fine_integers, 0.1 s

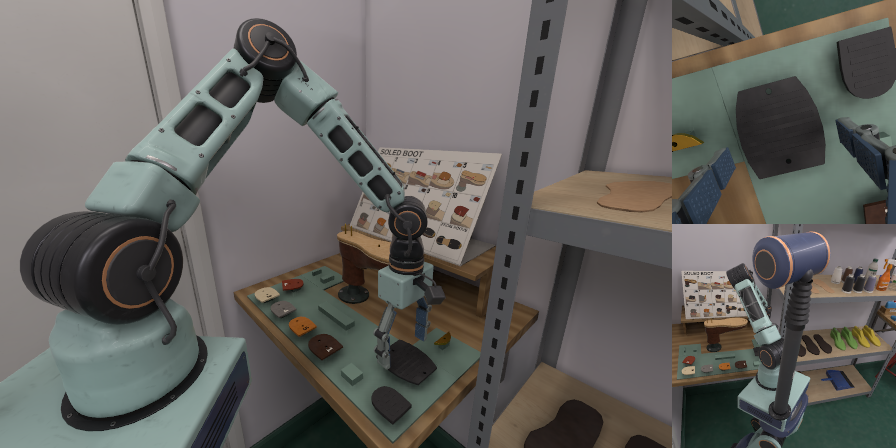R 287 -347 840, 0 -1 -100, -70 71 -1, 107. Base. Camera -234 -275 1284, 94 11 -32, 10 -99 -4
28694,-34749,83957,11959,-29019,132,10684,0,0,0

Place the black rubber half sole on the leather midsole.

28929,-34729,82746,11963,-29018,152,10687,-1,-2,0
